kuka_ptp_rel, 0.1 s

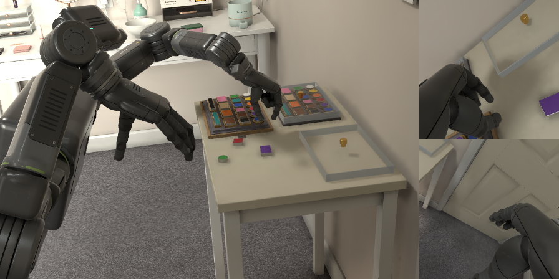R joints 164 75 -78 119 -72 112 -133, 368 -329 263, 0 0 -100, 100 0 0, 96, tips 15 -12 123, 21 106 124, 4 106 125, -13 107 122, -28 104 102. L joints 130 50 -96 106 71 -77 64, 619 217 68, 1 0 -100, -100 -9 -1, 9, tips 15 -30 125, 15 -64 125, 7 -44 74, -10 -40 66, -22 -39 60. Torso joints 73. Base. Camera 478 -1168 684, -1 90 -44, 100 -2 -8

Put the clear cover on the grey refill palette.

R: PTP_REL {A1 -0.06, A2 0.06, A3 -0.03, A4 0.10, A5 -0.01, A6 -0.05, A7 0.02}
L: PTP_REL {A1 -0.69, A2 -3.94, A3 0.13, A4 -5.11, A5 0.15, A6 0.65, A7 -1.01}
L: GRIP(8.8)
